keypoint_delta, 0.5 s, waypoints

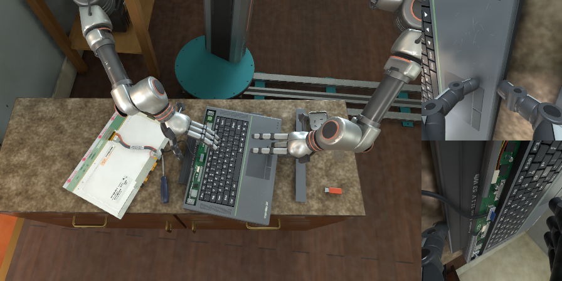R -54 864 313, 52 73 -44, 84 -52 14, 121, tips 0 -64 149, 23 74 147, 0 74 146, -23 74 146. L 209 884 308, -49 87 8, 86 50 -12, 20, tips 0 15 143, 23 -102 130, 0 -23 147, -23 -101 131. Base. Camera 1568, -1 93 37, 100 1 0

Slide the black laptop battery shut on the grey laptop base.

R528499505510500504499500503t500504501i500500500m500500500r500500500 L483498500494497503503501503t500498499i500499500m500500500r500498498 B500500499
